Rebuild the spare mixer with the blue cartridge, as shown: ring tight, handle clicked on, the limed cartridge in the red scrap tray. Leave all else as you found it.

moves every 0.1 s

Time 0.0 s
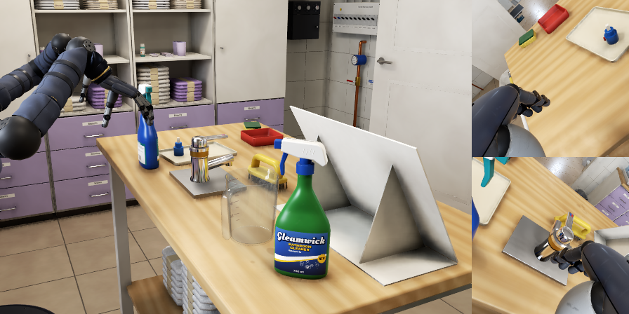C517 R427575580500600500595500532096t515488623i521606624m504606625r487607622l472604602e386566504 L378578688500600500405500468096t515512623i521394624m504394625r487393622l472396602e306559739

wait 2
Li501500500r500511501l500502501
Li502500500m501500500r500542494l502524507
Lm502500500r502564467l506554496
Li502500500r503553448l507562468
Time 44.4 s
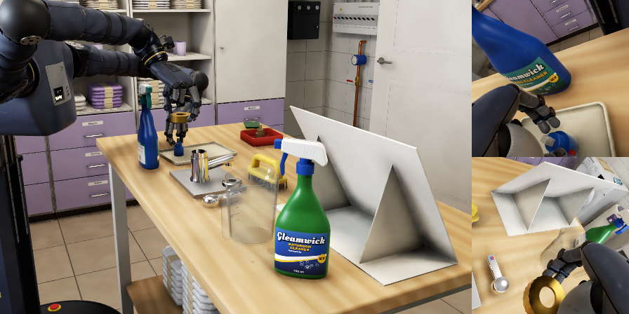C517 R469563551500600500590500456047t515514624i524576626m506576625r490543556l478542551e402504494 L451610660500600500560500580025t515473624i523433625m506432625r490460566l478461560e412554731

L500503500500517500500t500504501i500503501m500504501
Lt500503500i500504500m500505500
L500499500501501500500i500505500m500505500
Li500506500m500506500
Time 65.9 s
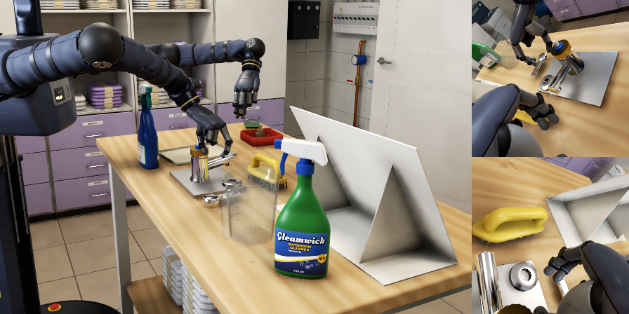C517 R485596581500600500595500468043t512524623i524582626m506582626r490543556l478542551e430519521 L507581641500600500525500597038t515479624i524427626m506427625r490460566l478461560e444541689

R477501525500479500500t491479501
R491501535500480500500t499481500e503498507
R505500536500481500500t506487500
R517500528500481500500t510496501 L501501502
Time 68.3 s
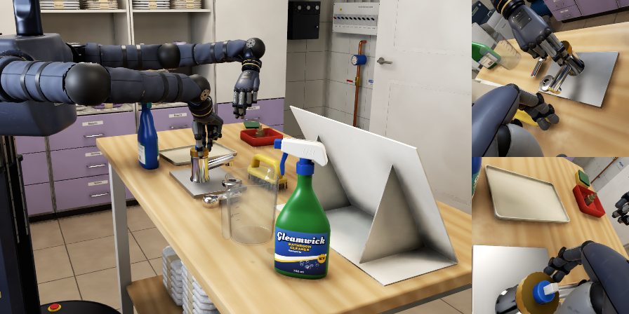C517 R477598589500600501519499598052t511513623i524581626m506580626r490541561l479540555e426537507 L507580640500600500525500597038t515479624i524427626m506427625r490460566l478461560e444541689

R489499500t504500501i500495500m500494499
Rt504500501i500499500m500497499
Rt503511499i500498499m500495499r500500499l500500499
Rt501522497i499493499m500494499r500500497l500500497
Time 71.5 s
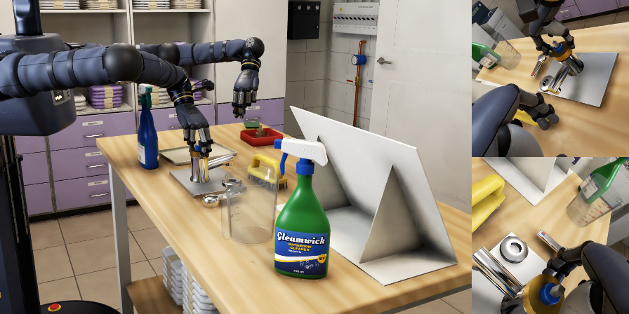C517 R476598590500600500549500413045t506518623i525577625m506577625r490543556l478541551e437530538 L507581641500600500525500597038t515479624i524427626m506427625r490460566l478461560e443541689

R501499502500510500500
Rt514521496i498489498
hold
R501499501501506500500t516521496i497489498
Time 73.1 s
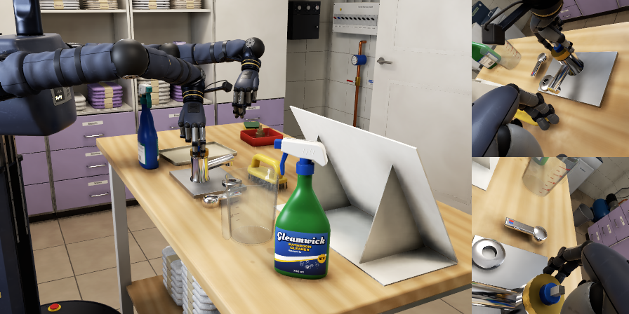C517 R476598590499600500507500400050t505516623i525581625m505579625r490543556l478541551e438529548 L507581641500600500525500597038t515479624i524427626m506427625r490460566l478461560e443541690

Rt506492501i500505500m501506500r500498504l501498503
Rt508494501i499502500m501506500r500499504l500498505
R500500500t507497501m501504500r500498507l500499504
Rt505500501m501501500l500500502
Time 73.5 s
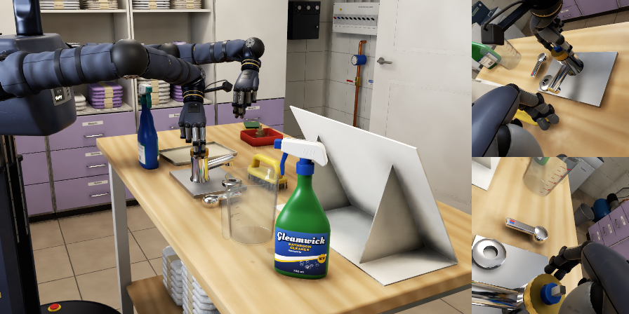C517 R476598590500600500507500400061t512509624i524584625m506585625r490541562l478540555e438529548 L507581641500600500525500597038t515479624i524427626m506427625r490460566l478461560e443541690

R500498500t503496501i500504500m500504500r500499505l501500502
R500490500t502495500i500505500r500500502e498489500
R500480500m500504500r500500502e496479502
R499473500l500500502e494473502
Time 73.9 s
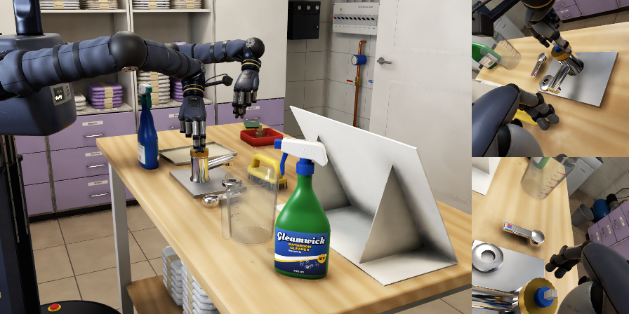C517 R476592590500600500507500400069t515505624i524589625m506589625r490540565l479539557e438524549 L507581641500600500525500597038t515479624i524427626m506427625r490460566l478461560e443541690

R500472499e493472503
R505477497e494477504
R513486494500498500500l501500501e496487502
R524495489500494500500l501500501
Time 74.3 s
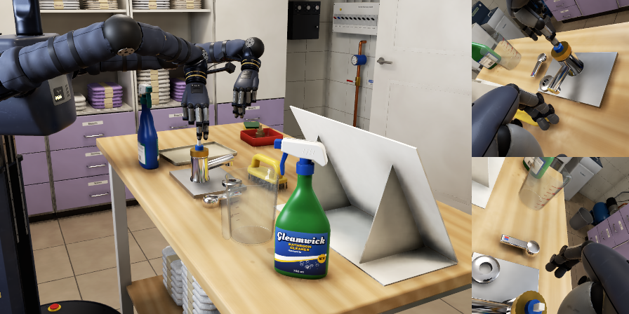C517 R480583588500600500510500400070t515505624i524589625m506589625r490540566l479539559e435515550 L507581641500600500525500597038t515479624i524427626m506427625r490460566l478461560e443541690

R533503484500491500500
R533510484500491500500
R529514486500491499500
R523521489500490499500
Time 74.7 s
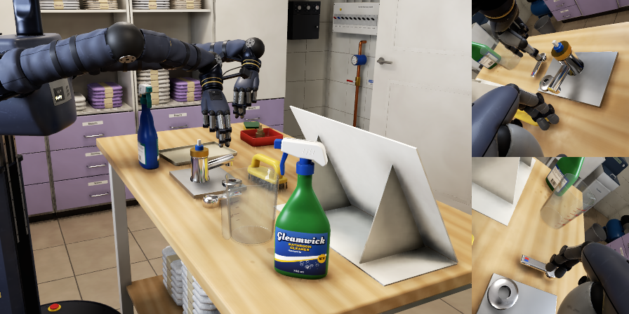C517 R494588582500600500524500403070t515505624i524589625m506589625r490540566l479539559e436519549 L507581641500600500525500597038t515479624i524427626m506427625r490460566l478461560e443541690

R518527492500489499500
R513533494500490500500
R509534495500491500500
R506531497500492499500
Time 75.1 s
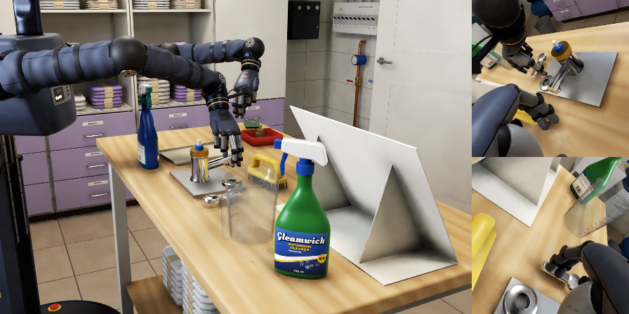C517 R499602580499600500538500407070t515505624i524589625m506589625r490540566l479539559e438527547 L507581641500600500525500597038t515479624i524427626m506427625r490460566l478461560e443541690

R503527499500493499500e502518495
R501523500e501521494
R500519500500498500500
R500514499
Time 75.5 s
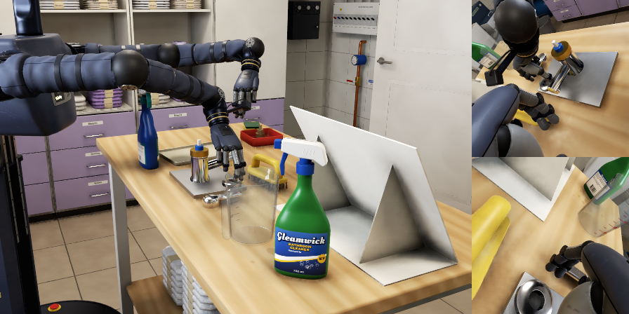C517 R500612579499600500543500410070t515505624i524589625m506589625r490540566l479539559e439535546 L507581641500600500525500597038t515479624i524427626m506427625r490460566l478461560e443541690

R500509500
hold
hold
hold
R500500500
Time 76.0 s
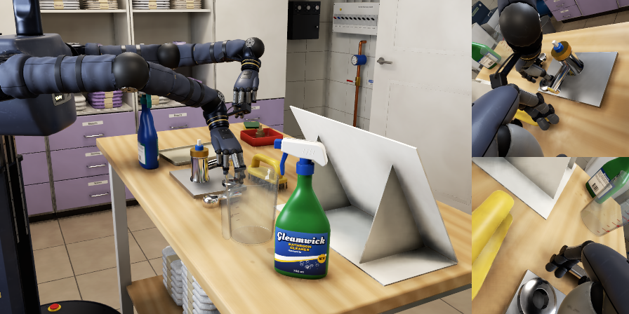C517 R500613580500600500543500410070t515505624i524589625m506589625r490540566l479539559e439537546 L507581641500600500525500597038t515479624i524427626m506427625r490460566l478461560e443541690

R500502500t500506500i500495500m500495500 L500500500
R500508501
R499511501t500506500m500495500
R499508500t500505500i500495500m500495500
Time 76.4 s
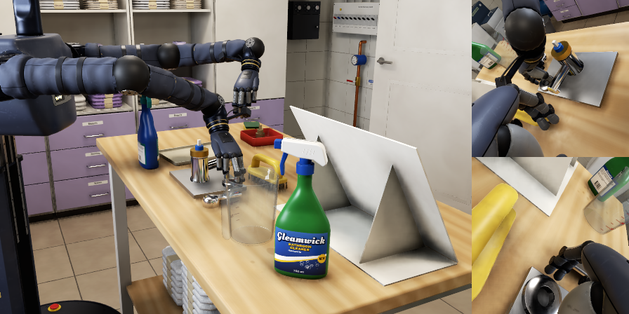C517 R500617580500600500543500410059t515510624i524584625m506584625r490540566l479539559e439539547 L507581641500600500525500597038t515479624i524427626m506427625r490460566l478461560e443541690

R500503500t500504500i500495500m500495500
Rt500504500i500495500m500495500
Rt500504500i500495500m500495500
Rt500500501i500499500m500499500
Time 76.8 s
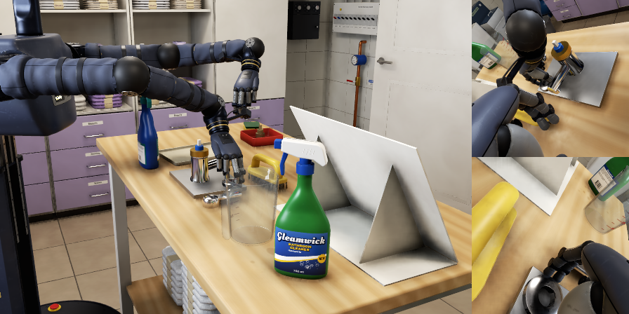C517 R500617580500600500543500410053t515513624i524580626m506581626r490540566l479539559e439539547 L507581641500600500525500597038t515479624i524427626m506427625r490460566l478461560e443541689

Rt500505500i500498500m500497499
Rt501509499i500496499m500495498r500500497l500500498
Rt501512498i499495499m500494498
R499498500i499494499r500500497l501500497
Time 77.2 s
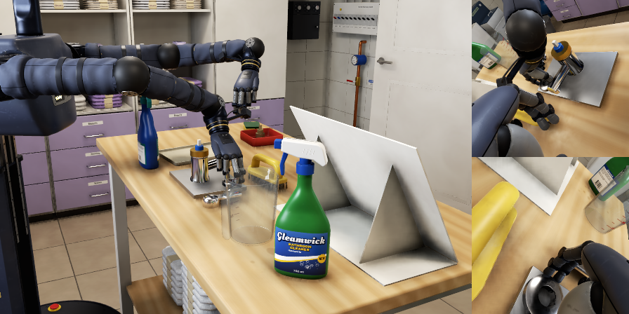C517 R500617580500600500543500410051t515514624i524580625m506580625r490540564l479539557e439539547 L507581641500600500525500597038t515479624i524427626m506427625r490460566l478461560e443541689

R499489500t501512499i499493500m500494500r500500497
R499478500r500500497l501501498
R497468501l500500498e497478494
R494462502m500494499r500500497l500500498e497474495
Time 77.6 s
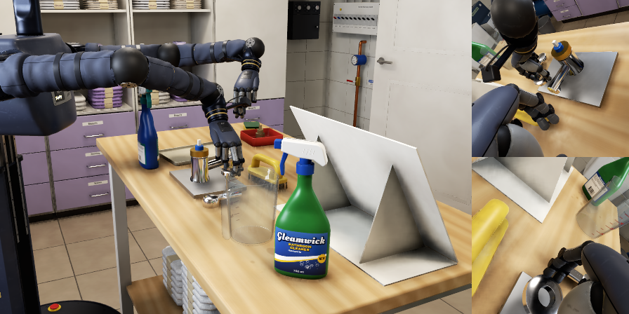C517 R499608580500600500543500410050t515514624i524579626m506579626r490540561l479540555e439534545 L507581641500600500525500597038t515479624i524427626m506427625r490460566l478461560e443541690

R490461504
R486465507r500501497l500501498
R482471508
R479476509
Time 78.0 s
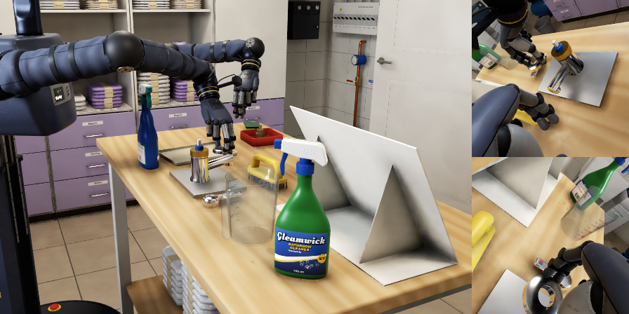C517 R492592583500600500543500410050t515514624i524579626m506579626r490541558l478541553e437524543 L507581641500600500525500597038t515479624i524427626m506427625r490460566l478461560e443541690

R477480510r500501498l500501498
R477483510e496485499
R478485510
R479488510r500502499
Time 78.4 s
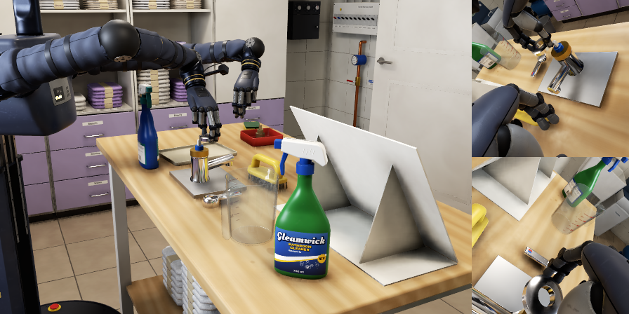C517 R482585587500600500543500410050t515514624i524579626m506579626r490541556l478541551e435518541 L507581641500600500525500597038t515479624i524427626m506427625r490460566l478461560e443541689

R481492509
R484498507501500500500
R490506505
R495513502
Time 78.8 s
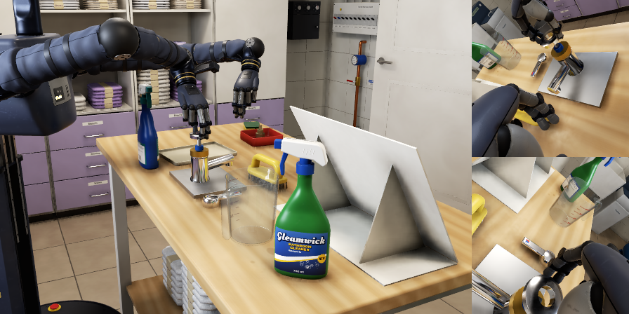C517 R476585590500600501543500410050t515514624i524579626m506579626r490543556l478541551e435517541 L507581641500600500525500597038t515479624i524427626m506427625r490460566l478461560e443541689

R498516500
R500515500
R500512500
R500511500e501502503
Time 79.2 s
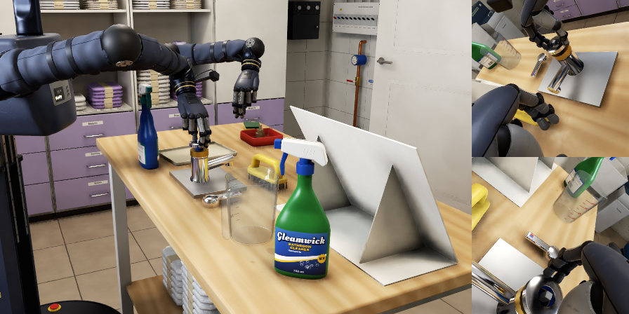C517 R476591590500600501543501410050t515514624i524579626m506579626r490543556l478541551e436520542 L507581641500600500525500597038t515479624i524427626m506427625r490460566l478461560e443541690

R500509500e501501503
R500506500
hold
hold
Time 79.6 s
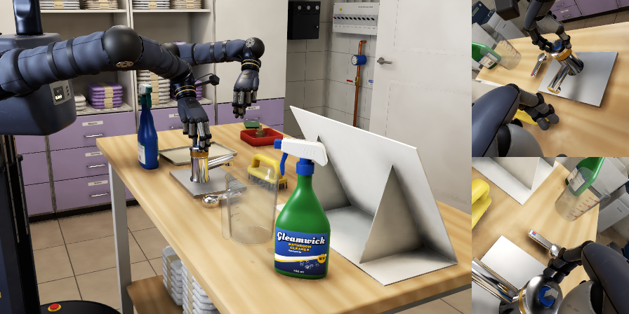C517 R476594590500600501543501410050t515514624i524579626m506579626r490543556l478541551e436521542 L507581641500600500525500597038t515479624i524427626m506427625r490460566l478461560e443541690

hold
Rt500508499i500496499m500496499
Rt500502500i500499500m500499500
Rt500499500i500501500m500501500
Rt500498500i500502500m500502500
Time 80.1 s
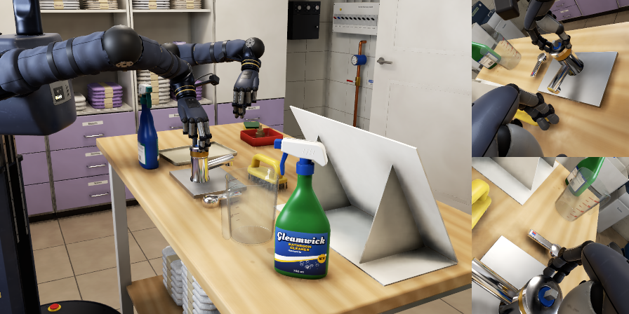C517 R476594590500600501543501410052t515513624i524580625m506580626r490543556l478541551e436521542 L507581641500600500525500597038t515479624i524427626m506427625r490460566l478461560e443541690

Rt500497500i500504500m500504500
Rt500496500i500505500m500505500
Rt500496500r500499502l500499501
Rr500498506l501498505
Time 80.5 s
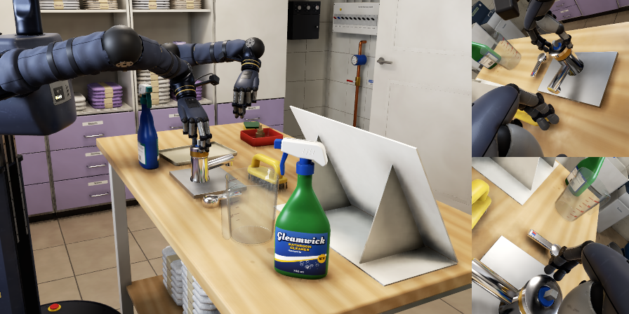C517 R476594590500600501543501410061t515509624i524585626m506585626r490543556l478541551e436521542 L507581641500600500525500597038t515479624i524427626m506427625r490460566l478461560e443541690

R500498500t500496500i500504500m500504500r500498505l500499504
R500490500t500496500i500504500m500504500r500498504l501499506
R499482500t500501500i499500500m500499500r500499506l500499505
R499477499t500508500i500496500m500495499r500500504
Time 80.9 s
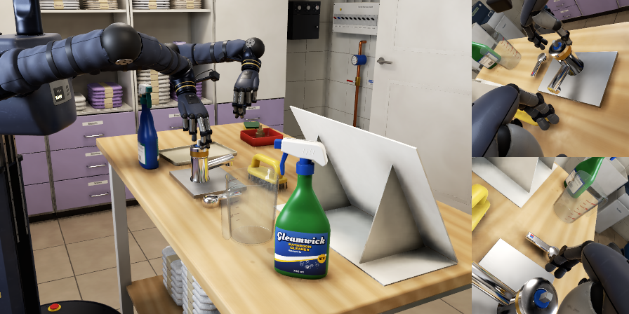C517 R476590590500600501543501410068t515506624i524588626m506588626r490540562l479539557e436519542 L507581641500600500525500597038t515479624i524427626m506427625r490460566l478461560e443541690

R499478496t500504500i500497500m500496500r500500504
R499486489t500501500i501500500m500499500
R498497479t500504500i500497500m500497500r499500500
R497510468t500499500i500498500m500499500r499500500
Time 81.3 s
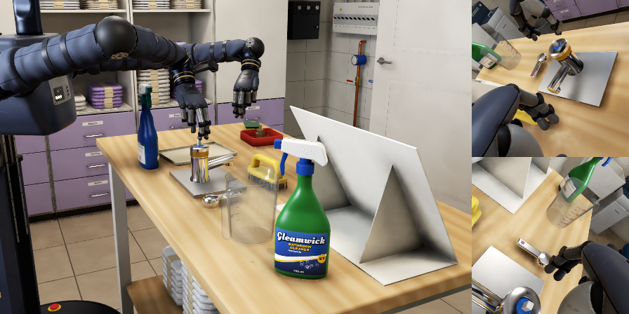C517 R476584585500600501543501410060t515510624i524585626m506584625r490540566l478539559e434516537 L507581642500600500525500597038t515479624i524427626m506427625r490460566l478461560e443541690

R498519461t500499500e493505470
R501525458t500498500e492508469
R505526458e492511471
R509525462
